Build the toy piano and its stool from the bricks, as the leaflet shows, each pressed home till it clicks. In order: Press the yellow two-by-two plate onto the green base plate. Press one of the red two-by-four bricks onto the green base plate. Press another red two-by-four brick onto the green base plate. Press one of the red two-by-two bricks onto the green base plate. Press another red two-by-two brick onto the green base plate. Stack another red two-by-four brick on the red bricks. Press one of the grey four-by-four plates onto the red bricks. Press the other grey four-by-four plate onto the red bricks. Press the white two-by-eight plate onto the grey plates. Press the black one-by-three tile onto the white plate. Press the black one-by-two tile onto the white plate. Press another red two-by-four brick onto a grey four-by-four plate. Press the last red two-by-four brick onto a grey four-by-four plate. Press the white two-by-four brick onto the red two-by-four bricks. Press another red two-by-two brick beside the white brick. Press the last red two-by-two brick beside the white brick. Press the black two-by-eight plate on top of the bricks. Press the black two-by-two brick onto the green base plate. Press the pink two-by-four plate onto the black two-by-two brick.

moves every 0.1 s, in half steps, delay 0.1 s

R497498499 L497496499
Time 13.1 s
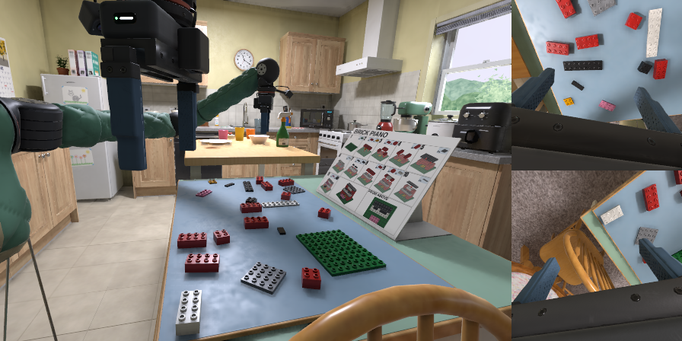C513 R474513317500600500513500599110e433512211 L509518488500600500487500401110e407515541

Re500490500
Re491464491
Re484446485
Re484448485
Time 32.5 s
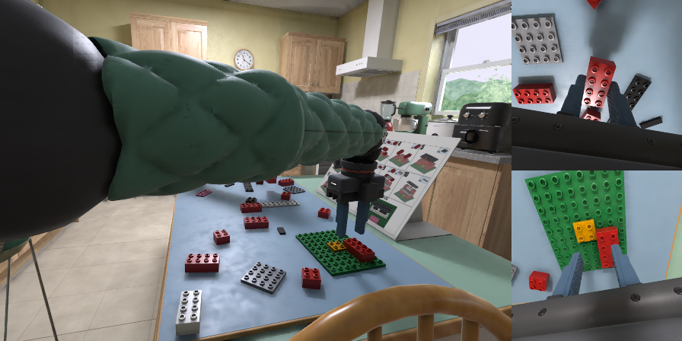C513 R551562374501600500593500537039e464501281 L516563487500600500403500474030e402523543

R442486508501462502500 L528490424
R439494507500460500500 L529494422
R441492506500462500500 L530492423
R439496507501462502500e501504493 L528494424
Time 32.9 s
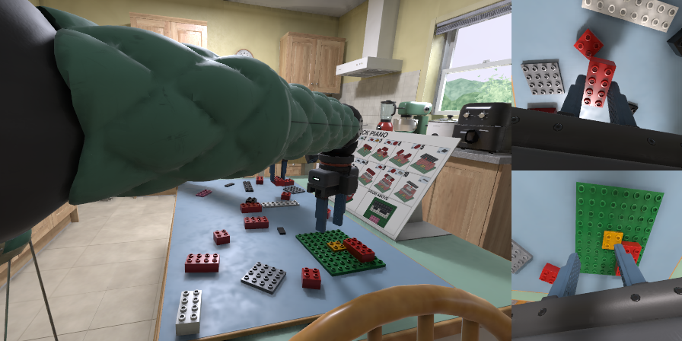C513 R539560376501600500579499561047e463500274 L522561471500600500403500474030e414525537

R439498507501462502500e499500494 L528496424
R439498507500462500500e499502494 L527496423
R439500507500462500500e500510496 L529498422
R442494508500462500500e501508497 L529492422
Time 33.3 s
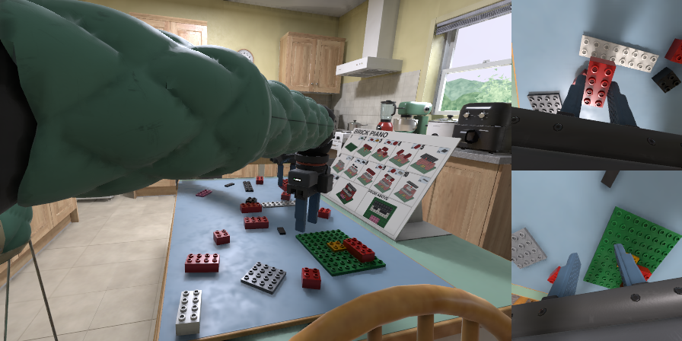C513 R527561378501600500560500580047e461498269 L528561456500600500403500474030e425527529

R439498507500462500500e501512497 L527496423
R439498507501462502500 L528494424499498498500
R437496508501462502500 L529494422
R441496506498462501500 L530494423
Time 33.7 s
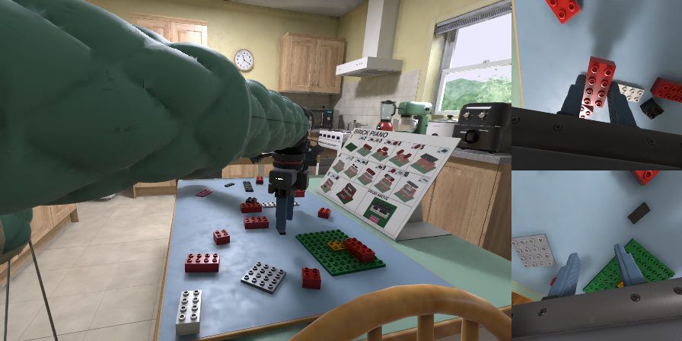C513 R515561380500600500536500593047e460498265 L534561440500600500404500473030e436529519

R439498507498462501500 L529496422
R441498506500462500500 L527496423
R439498507501462502500 L527494423
R439498507501462502500 L528494424
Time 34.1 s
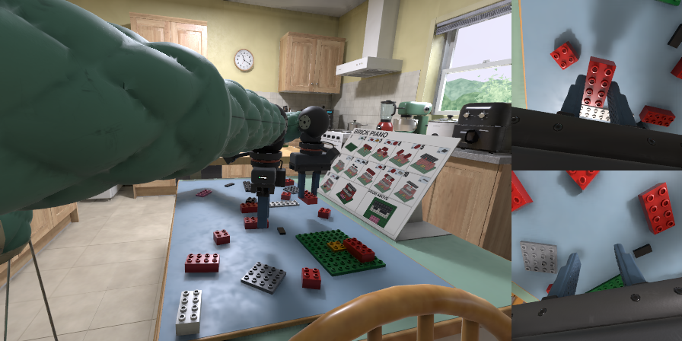C513 R504561381501600500510500600047e460498263 L540560424500600500404500473030e447531508

R438498510500462500500 L529494422
R442500508500462500500 L527496423e552502428
R439502507500462500500 L529496422e551498426
R441506506501464502500 L528498424
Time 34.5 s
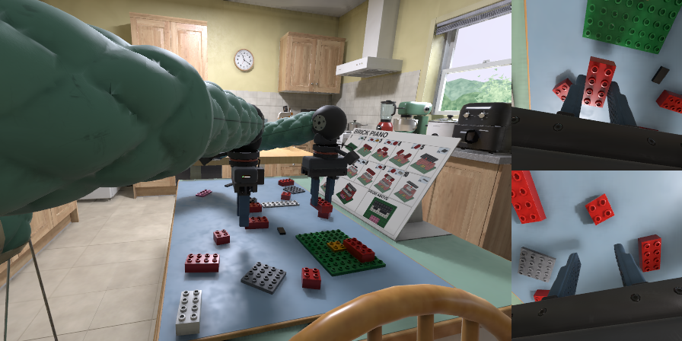C513 R492561384500600500482500598047e459499262 L546560408500600500404500473030e456532496

R443512506501464502500 L528506424500498500500
R456516506500472500500 L527514431
R469520504500484500500 L522528440
R483516502 L513532458
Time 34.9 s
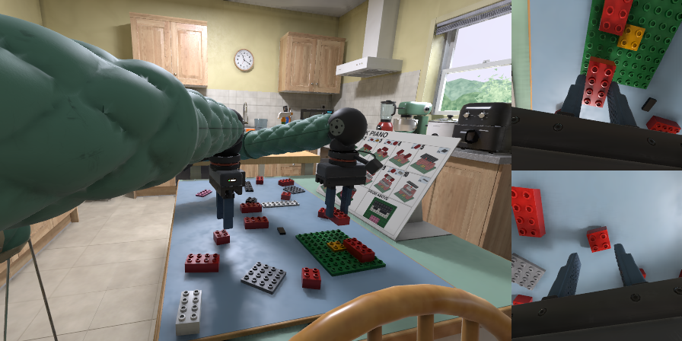C513 R482564385500600500461500592047e459500261 L552562394500600500404500472030e464532483

L505530478
L500518491
hold
R497496499
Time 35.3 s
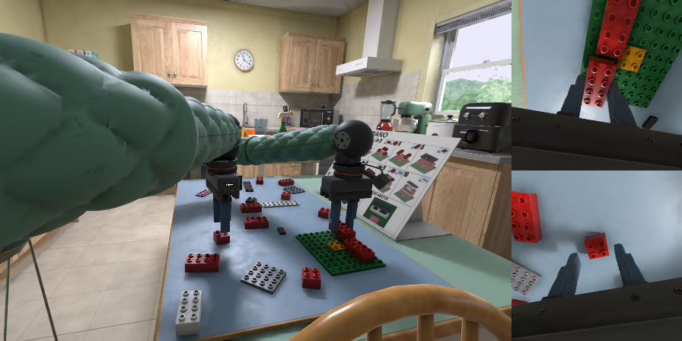C513 R481566385500600500460500592047e460502262 L553569390500600500404500472030e466535479

hold
hold
R497508499 L494506492
R497520499500498500500 L491512486500498500500
R497528499 L489510487
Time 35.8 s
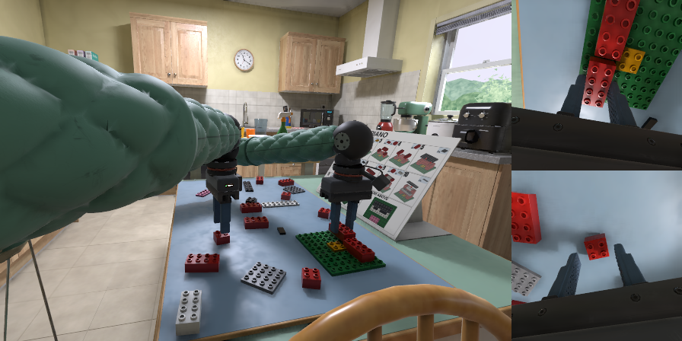C513 R480567386500600500460500592047e460502262 L553570389500600500404500472030e466535478

R499526498 L492500493
R497518499 L496498497
R497508499500500500460 L502498499
R497500499500500500460 L500498500
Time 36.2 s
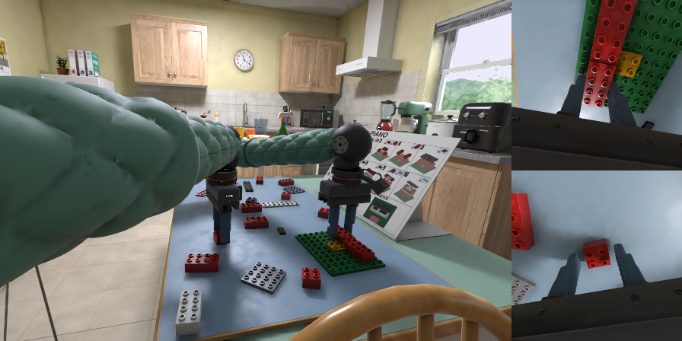C513 R480572386500600500459500591047e460505262 L552571388500600500404500471030e466536478

R497498499500500500460 L496500502
R497498499500500500467 L496510500
L497520499
L499524498
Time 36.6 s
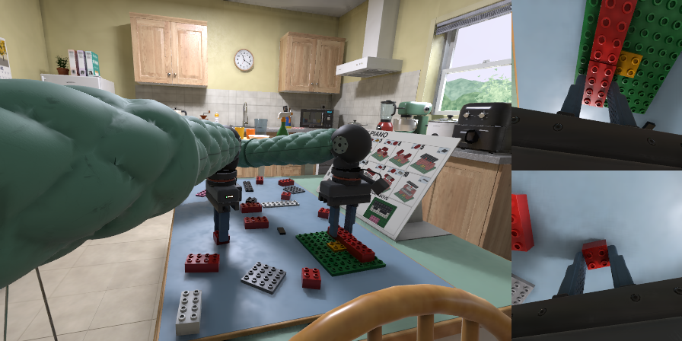C513 R480573385500600500459500591030e460506262 L552571388501600499404500471030e466536478

L499526498
L497510499
L497500499
L497498499e505498491
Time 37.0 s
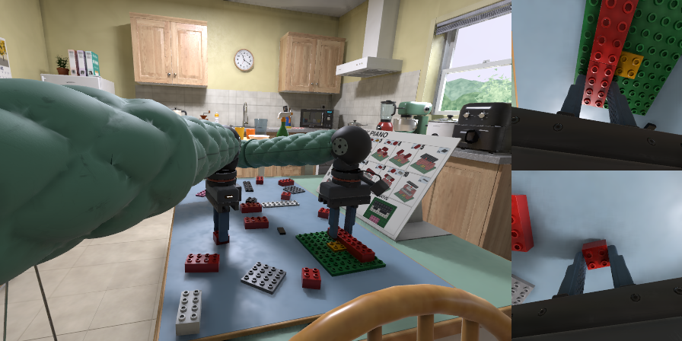C513 R480573386499600500459500591030e460506262 L552571388501600500404500471030e466537478

hold
hold
hold
hold
hold
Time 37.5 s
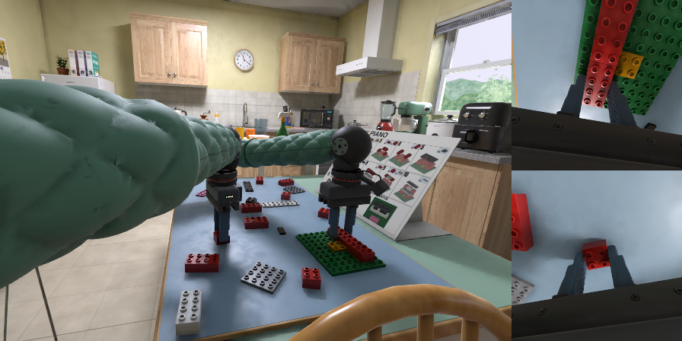C513 R480573386500600500459500591030e460506262 L552571388500600500404500471030e466536478

hold
R496496497
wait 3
L497496499501500502514
L497496499501500502509
hold
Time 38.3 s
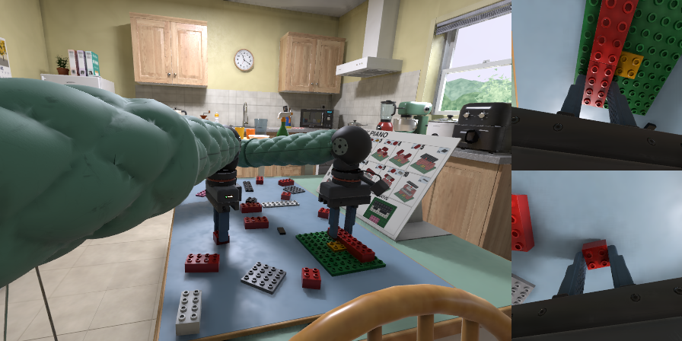C513 R480573385499600500459500591030e460506262 L552571388500600500404500471034e466536478

hold
hold
hold
R499488498 L497488499
R504472498 L498474501
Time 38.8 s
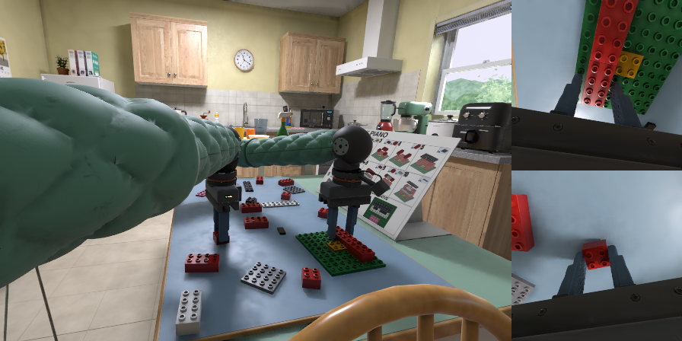C513 R480573385500600500459500591030e460506262 L552571388500600500404500471039e466536478

R517456494 L498462510499502498500
R540446487 L497456521502508499500
R562452481500502500500 L497460535502516499500
R577466476502506499500 L499468545500526500500
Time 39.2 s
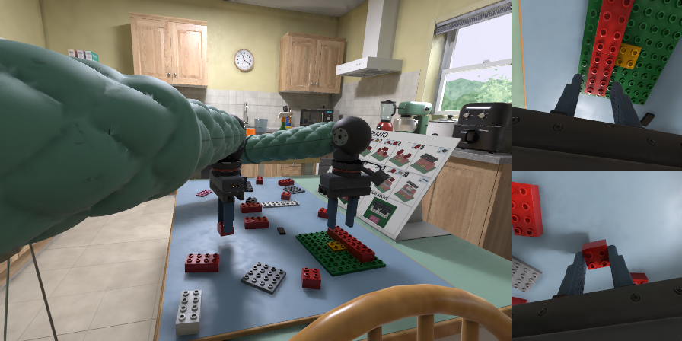C513 R485565384500600500459500591030e460502261 L552565390500600500404500474039e466533480

R585482474501506497500e500500500 L500478551500534500508
R591490472499506498500e503500510 L501484553500536500500
R588494475499504498500 L498490552500536500500
R587496473500504500500 L498494555500536500500e487492524
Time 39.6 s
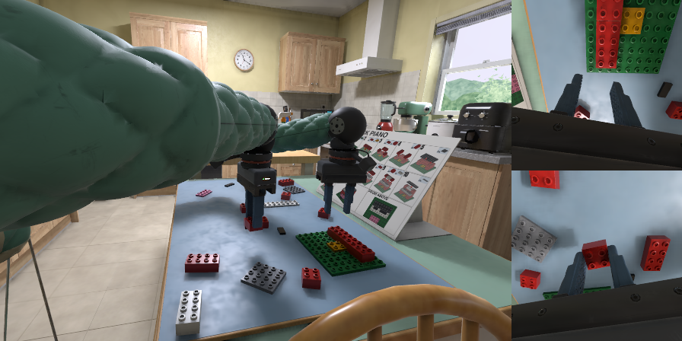C513 R502561379500600500463500593030e459500260 L553561400500600500400500495047e463531486

R587494473499504498500 L498496555500534500500
R587494473499506498500 L499498554500534500500
R588494475501506497500 L498502555500536500500
R588496475502506499500 L499502554500536500500
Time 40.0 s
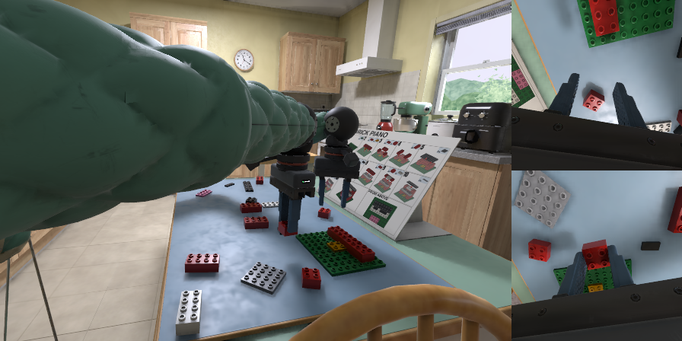C513 R520560374499600499466500594030e460500263 L553561412500600500402500520047e459529493

R588498475 L498506552502534499500
R590504474499504498500 L498510552502532499500
R578514478499504498500 L498514541500526500500
R562526481501504497500 L499516525500514500500
